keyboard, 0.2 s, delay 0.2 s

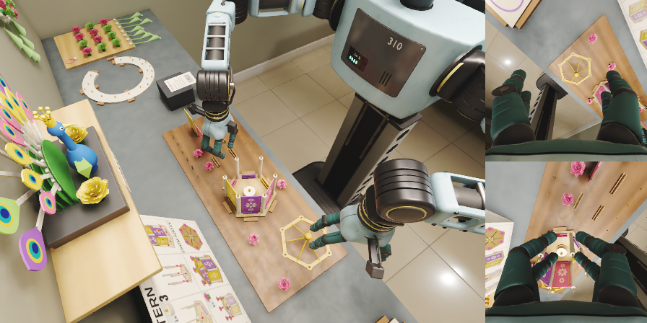R -64 615 463, 0 100 -2, 50 2 86, 26, tips 18 -21 131, 19 21 131, -19 21 131, -19 -21 131. L 211 540 167, -1 100 0, -98 -1 17, 112, tips 19 66 131, 19 -66 131, -19 -66 131, -19 66 131. Base. Camera 789, 0 83 56, 100 0 0

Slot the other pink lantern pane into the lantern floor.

R> a22 f9 w35 e8
